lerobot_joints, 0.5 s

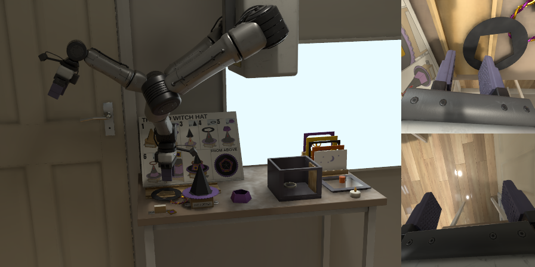R joints 52 -1 -10 72 3 -93 10, 725 -170 410, 50 0 -87, 0 -100 0, 94. L joints 61 -8 -123 76 63 -55 -94, 332 -125 72, 1 -6 -100, 27 96 -6, 38. Torso joints 602. Base. Camera 399 1548 628, -11 -97 -23, -99 13 -3
{"right_j1.pos": 51.6, "right_j2.pos": -0.9, "right_j3.pos": -9.8, "right_j4.pos": 71.5, "right_j5.pos": 2.7, "right_j6.pos": -93.0, "right_j7.pos": 9.8, "right_grip.pos": 100, "left_j1.pos": 61.0, "left_j2.pos": -8.1, "left_j3.pos": -123.4, "left_j4.pos": 76.4, "left_j5.pos": 63.0, "left_j6.pos": -54.9, "left_j7.pos": -94.1, "left_grip.pos": 40, "t1.pos": 602.1, "forward.pos": 0.0, "left.pos": 0.0, "turn_left.pos": 0.0}

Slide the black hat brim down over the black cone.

{"right_j1.pos": 51.6, "right_j2.pos": -0.9, "right_j3.pos": -9.8, "right_j4.pos": 71.5, "right_j5.pos": 2.7, "right_j6.pos": -92.9, "right_j7.pos": 9.8, "right_grip.pos": 100, "left_j1.pos": 54.6, "left_j2.pos": -8.8, "left_j3.pos": -122.1, "left_j4.pos": 67.4, "left_j5.pos": 61.9, "left_j6.pos": -53.3, "left_j7.pos": -100.4, "left_grip.pos": 40, "t1.pos": 602.6, "forward.pos": 0.0, "left.pos": 0.0, "turn_left.pos": 0.0}
